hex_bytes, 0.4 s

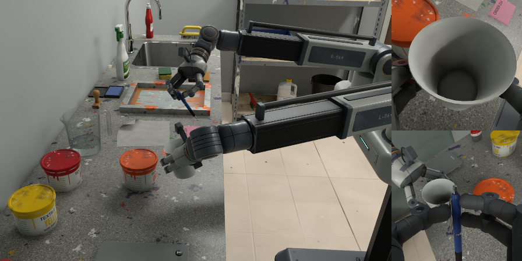R -41 464 1031, -35 50 -79, -82 24 51, 8, tips 0 -14 129, 12 11 131, -12 10 131. L -30 595 896, -25 66 71, 87 -17 46, 70, tips 0 47 145, 12 -41 147, -12 -39 146. Camera 724, 1 49 87, 100 -2 0

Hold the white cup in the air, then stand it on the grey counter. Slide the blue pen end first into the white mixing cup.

AE87C4B41826B8E971FFF800800800800800800800800800800800800800800800904800800800800800800800800800
